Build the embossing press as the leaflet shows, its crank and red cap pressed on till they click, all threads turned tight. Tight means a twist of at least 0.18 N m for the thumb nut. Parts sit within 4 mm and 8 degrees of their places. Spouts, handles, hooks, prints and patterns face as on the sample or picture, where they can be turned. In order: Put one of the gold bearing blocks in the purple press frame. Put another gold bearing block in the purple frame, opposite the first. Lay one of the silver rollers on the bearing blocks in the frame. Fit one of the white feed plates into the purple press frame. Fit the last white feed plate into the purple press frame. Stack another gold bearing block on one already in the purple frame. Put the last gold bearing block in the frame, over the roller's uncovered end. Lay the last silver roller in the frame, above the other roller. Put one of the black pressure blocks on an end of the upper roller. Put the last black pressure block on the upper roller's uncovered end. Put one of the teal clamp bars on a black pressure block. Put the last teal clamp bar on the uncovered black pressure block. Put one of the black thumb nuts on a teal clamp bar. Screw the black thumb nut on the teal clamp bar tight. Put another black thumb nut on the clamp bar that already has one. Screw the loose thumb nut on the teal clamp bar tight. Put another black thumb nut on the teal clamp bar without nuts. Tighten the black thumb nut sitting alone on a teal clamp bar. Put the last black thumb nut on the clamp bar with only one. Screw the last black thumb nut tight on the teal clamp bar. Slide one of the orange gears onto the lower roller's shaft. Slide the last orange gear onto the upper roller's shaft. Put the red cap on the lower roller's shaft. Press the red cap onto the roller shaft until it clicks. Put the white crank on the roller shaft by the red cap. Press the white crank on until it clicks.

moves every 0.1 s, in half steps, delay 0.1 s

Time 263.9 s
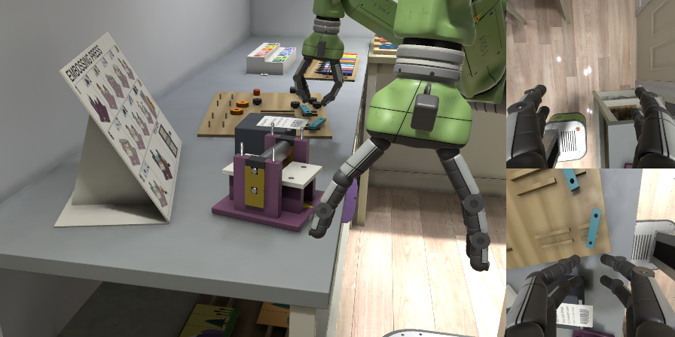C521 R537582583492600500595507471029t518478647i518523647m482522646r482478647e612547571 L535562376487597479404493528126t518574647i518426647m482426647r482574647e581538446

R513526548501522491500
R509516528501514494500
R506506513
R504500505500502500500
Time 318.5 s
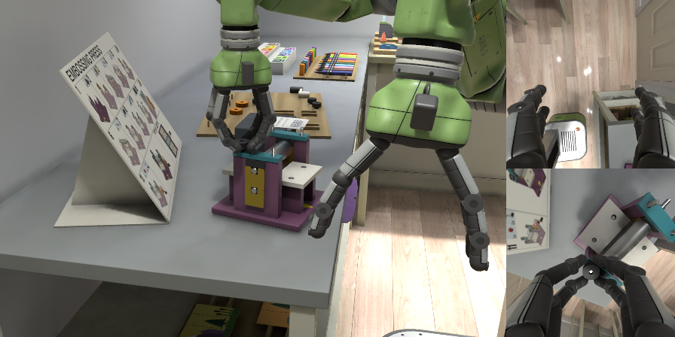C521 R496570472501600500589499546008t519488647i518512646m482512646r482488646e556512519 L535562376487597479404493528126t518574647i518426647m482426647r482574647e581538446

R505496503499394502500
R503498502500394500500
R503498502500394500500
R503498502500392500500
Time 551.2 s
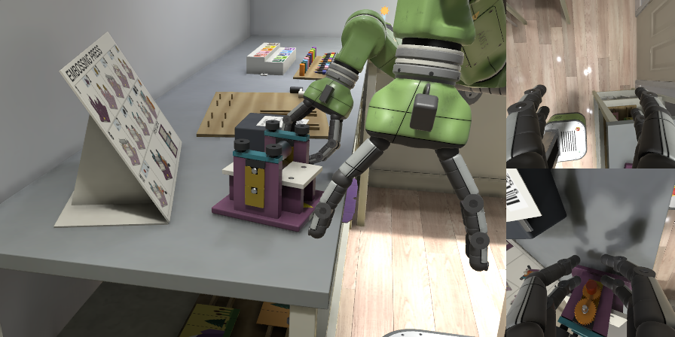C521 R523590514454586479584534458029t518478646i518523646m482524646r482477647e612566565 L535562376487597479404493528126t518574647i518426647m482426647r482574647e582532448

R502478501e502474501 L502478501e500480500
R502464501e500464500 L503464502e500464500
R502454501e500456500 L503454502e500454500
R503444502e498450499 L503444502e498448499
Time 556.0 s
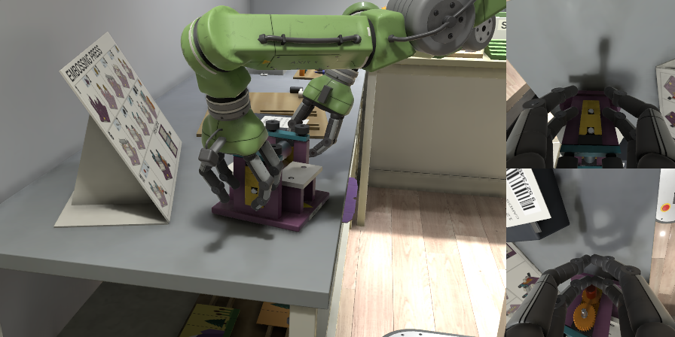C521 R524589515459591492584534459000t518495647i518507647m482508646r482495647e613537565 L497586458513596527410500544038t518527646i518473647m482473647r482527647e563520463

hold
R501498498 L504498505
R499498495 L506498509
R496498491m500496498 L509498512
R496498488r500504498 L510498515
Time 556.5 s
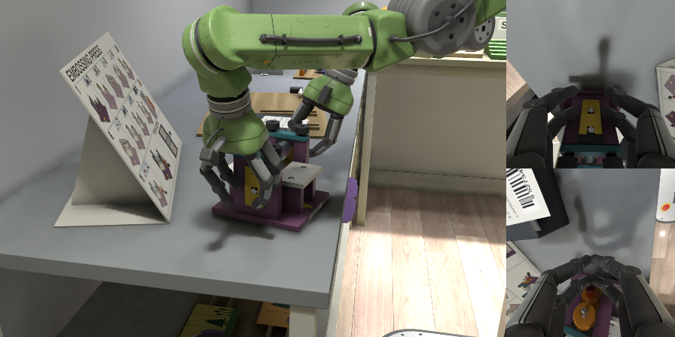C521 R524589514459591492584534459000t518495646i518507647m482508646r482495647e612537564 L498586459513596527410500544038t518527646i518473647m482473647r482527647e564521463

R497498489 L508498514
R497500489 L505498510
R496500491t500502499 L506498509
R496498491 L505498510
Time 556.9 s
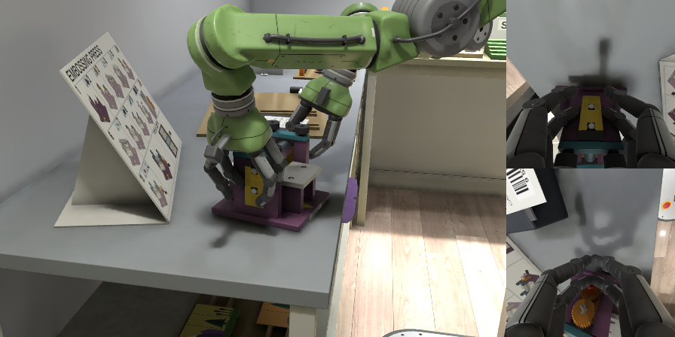C521 R523590511459591492584534459000t518495646i518507647m482508646r482495646e610536562 L499586461513596526410500544038t518527646i518473647m482473647r482527647e565521464

R496496491 L507498511
R495496490 L508500514
Rm500497498
Lr500501500
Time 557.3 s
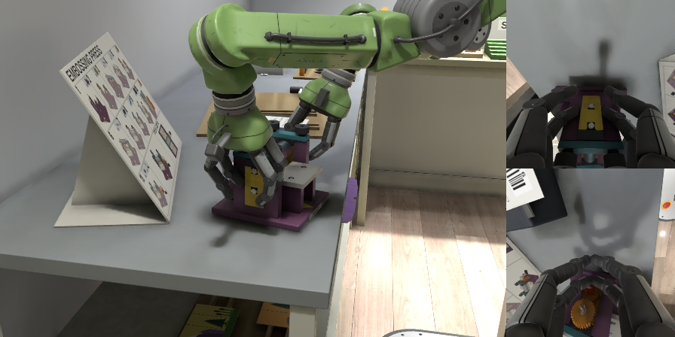C521 R523590511460591493584534459000t518494646i518507646m482508646r482495646e609536562 L499586461512596525410500543038t518527646i518473647m482473646r482527646e566522464

Rm500497499
hold
Rr500503499
R498496492 L507500511r500502500
R499496495 L506500509
R500496500i500497498 L504500505
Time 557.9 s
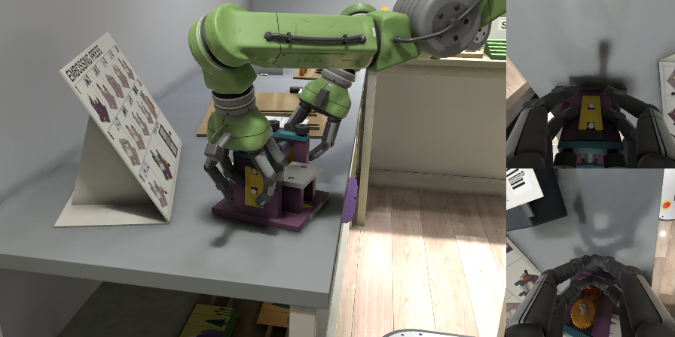C521 R523590511460591493584534459000t518494646i518507646m482508646r482495646e610536562 L499586461512596525410500544038t518527646i518473647m482473646r482527646e566521464

R503496507 L501498498
R505496510 L498498492r500502501
R505498510 L496498488r500501501
R505498508 L496498488r500499500
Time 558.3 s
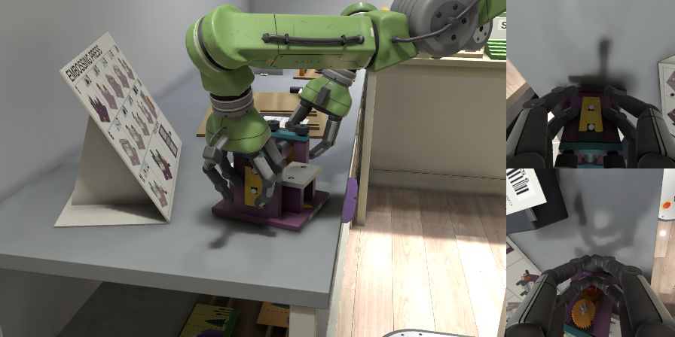C521 R523589513459591492584534459000t518494646i518507646m482508646r482495646e611536563 L498586459513596527410500544038t518527646i518473647m482473647r482529647e564521463

L496498491
L499498495
hold
hold
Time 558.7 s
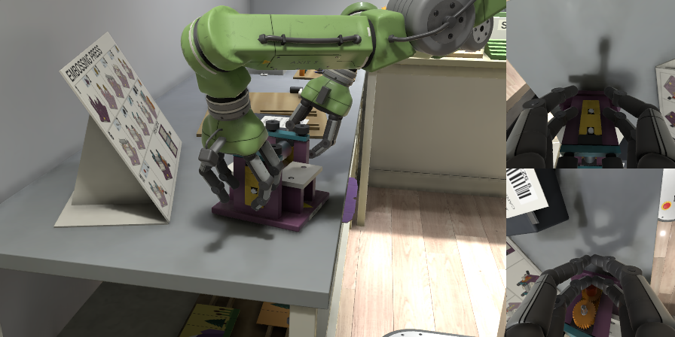C521 R523589513459591492584534459000t518494646i518507646m482508646r482495646e611536563 L497586458513596527410500544038t518527646i518473647m482473647r482528647e563520463

hold
hold
hold
R503498502
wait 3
Rt500498500i500501500m500501500r500499500
Rt500488501i500510501m500510501r500488501
Rt500481501i500517501m500517501r500480501
Rt500483500i500516501r500481501
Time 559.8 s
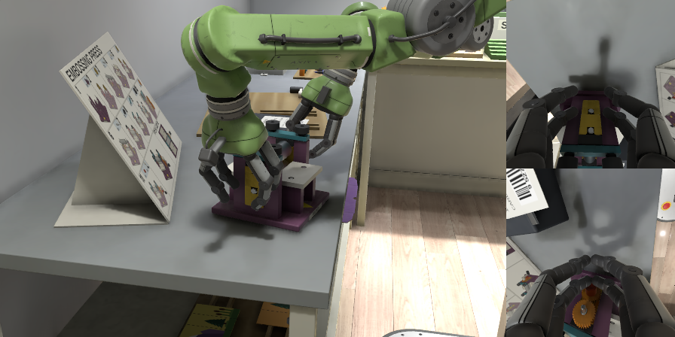C521 R523589513459591492584534459009t518488647i518512646m482513646r482490646e611536564 L497586458513596527410500544038t518527646i518473647m482473647r482528647e563520463

Rt500491499i500510500r500488500
Rr500496500
hold
hold
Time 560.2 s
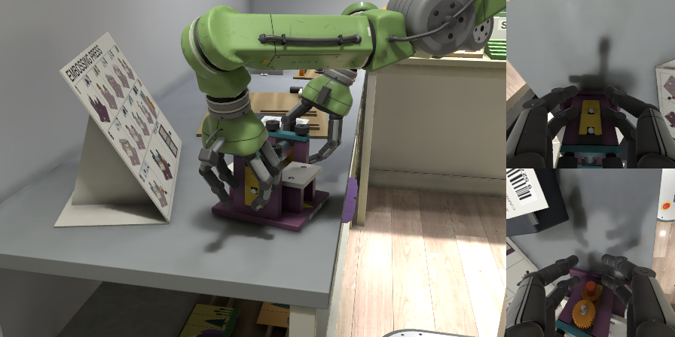C521 R523589513459591492584534459033t518475647i518525647m482525647r482475647e611536564 L497586458513596527410500544038t518527646i518473647m482473647r482528647e563520463

hold
Rt500501501i500499500m500499500r500501500
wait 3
R501500498
R496500491
R493498484
R493498484
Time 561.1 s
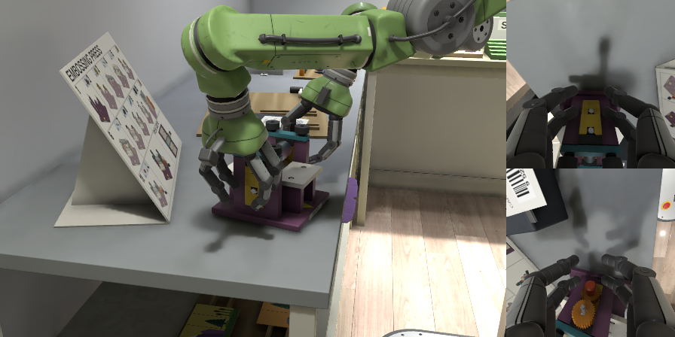C521 R523589511459591492584534459032t518476647i518524647m482524647r482476647e610536562 L497586458513596527410500544038t518527646i518473647m482473647r482528647e563520463

R496498488
hold
hold
hold
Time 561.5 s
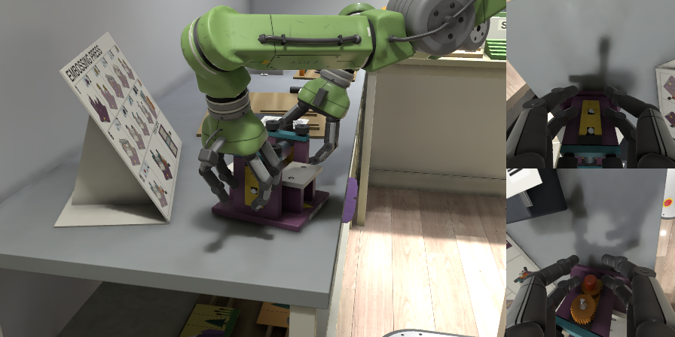C521 R522589509459591492585534459032t518476647i518524647m482524647r482476647e608536561 L497586458513596527410500544038t518527646i518473647m482473647r482528647e563520463

Rt500506500i500495500m500494500r500506500
hold
Rt500506500i500495500m500494500r500506500
Rt500506500i500495500m500494500r500506500
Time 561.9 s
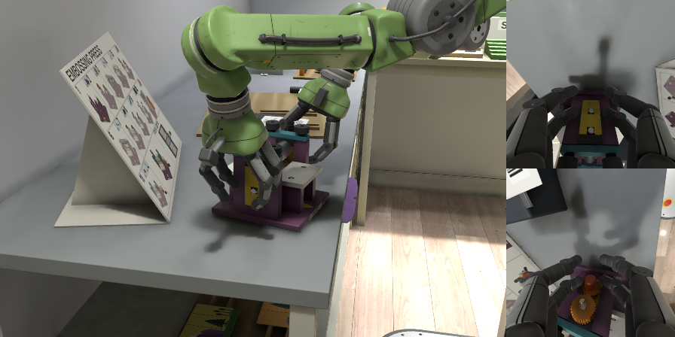C521 R522589509459591492584534459022t518482647i518520647m482519647r482481647e608536561 L497586458513596527410500544038t518527646i518473647m482473647r482528647e563520463

Rt500506500i500495500m500494500r500506500
Rt500506500i500495500m500494500r500501500
Rt500506499i500495499m500499499
Rt500506500i500495500
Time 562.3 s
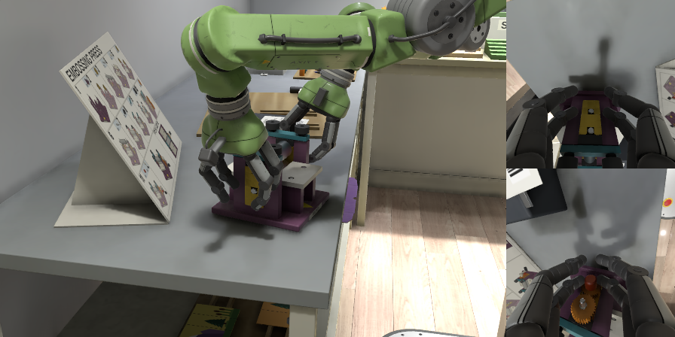C521 R522589509459591492584534459009t518489647i518514647m482516648r482482648e608536561 L497586458513596527410500544038t518527646i518473647m482473647r482528647e563520463

Rt500506500i500495500m500500499r500501499
Rt500505500i500496500
Ri500495500
Ri500495500
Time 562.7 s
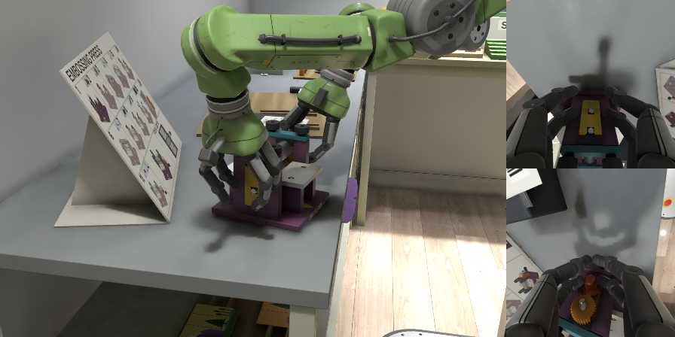C521 R522589509459591492584534459000t518495647i518509647m482517647r482482647e608536561 L497586458513596527410500544038t518527646i518473647m482473647r482528647e563520463

Ri500495500
Rt500504498i500496497m500495498r500506498
Ri500495497m500494498
Rt501505498m500494498r500507498
Rr500506498
hold
R502498504
R506498506
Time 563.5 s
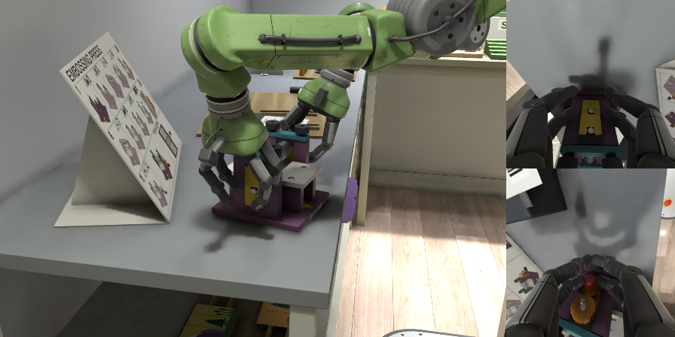C521 R522589509459591492585534459000t519496647i518508647m482516646r482483647e609536561 L497586458513596527410500544038t518527646i518473647m482473647r482528647e563520463

R506498509
R506498509t500503498
R505500508
R503500507i500496498
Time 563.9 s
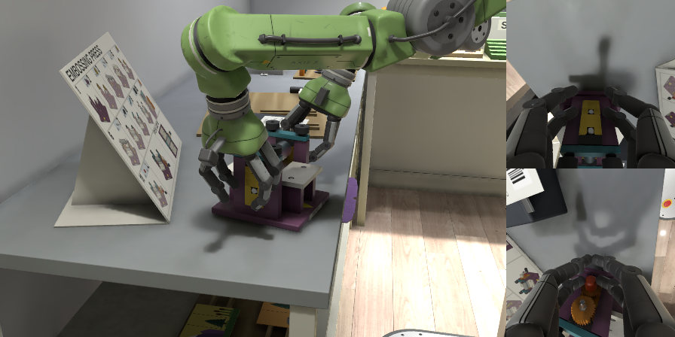C521 R522589511459591492584534459000t519496646i518508647m482515646r482484646e610536562 L497586458513596527410500544038t518527646i518473647m482473647r482528647e563520463

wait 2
R502498501
hold
Rt500496499i500503500m500502500r500498500
hold
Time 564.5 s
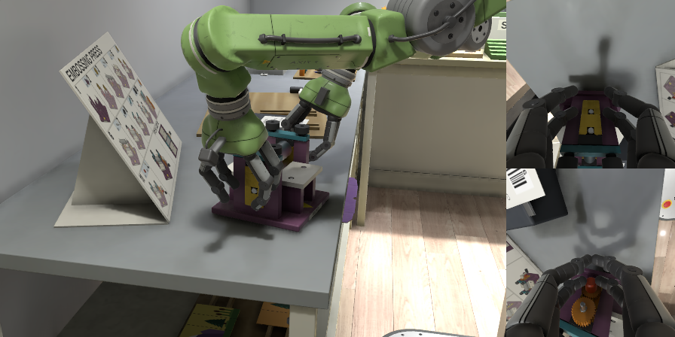C521 R522589511459591492585534459000t519495646i518509646m482515646r482485646e610536562 L497586458513596527410500544038t518527646i518473647m482473647r482528647e563520463

Rt500496499i500503500m500502500r500498500
Rt500496500i500503500m500502500r500498500
Rt500495500m500502499r500497499
Rt500494501i500503500m500503500r500497500
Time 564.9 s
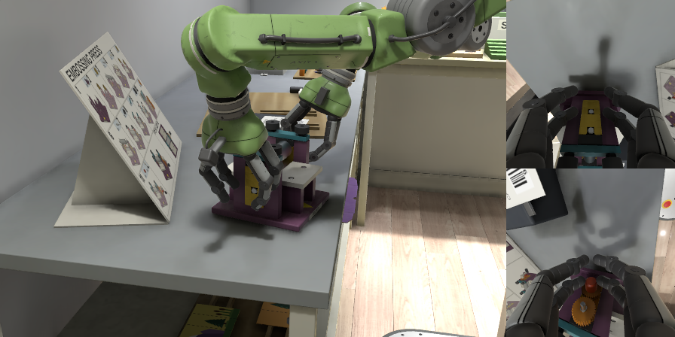C521 R522589511459591492584534459007t519489645i518512646m482517646r482483646e610536562 L497586458513596527410500544038t518527646i518473647m482473647r482528647e563520463

Rt500494501m500504501r500496501
Rt500494501i500503500m500505501r500495501
Rt500494501i500503500
Rt500494501i500503500
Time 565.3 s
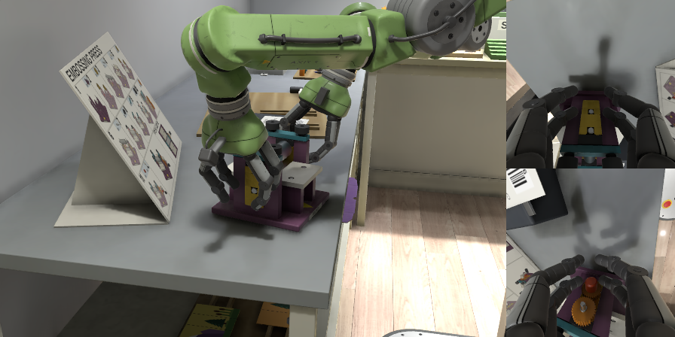C521 R522589511459591492584534459018t519482646i518515646m482522646r482478646e610536562 L497586458513596527410500544038t518527646i518473647m482473647r482528647e563520463

Rt500495500i500503500
Rt500497500i500504500
Ri500504500
R503494502t500496500i500509500m500504500r500496500
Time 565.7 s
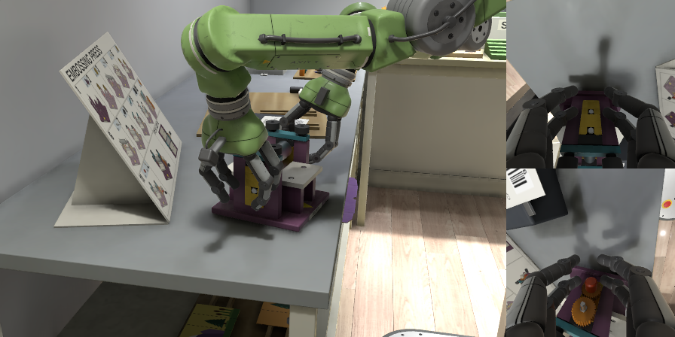C521 R522589511459591492584534459026t519477647i518519646m482523646r482477646e610536562 L497586458513596527410500544038t518527646i518473647m482473647r482528647e563520463

R504486505t500491500i500513500m500510500r500491500
R504470505t500486500i500517500m500515500r500486500
R504444505t500487500i500514500m500514500r500486500
R503422502r500491500
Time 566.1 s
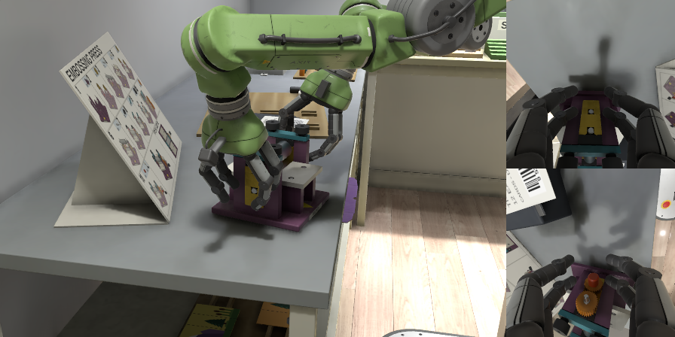C521 R523582511459591492584534459055t519464647i518535646m482535647r482465646e610535562 L497586458513596527410500544038t518527646i518473647m482473647r482528647e563520463

R502410501
R500410507503498499500i500502500
R502420520504494498500
R506438541507488497500
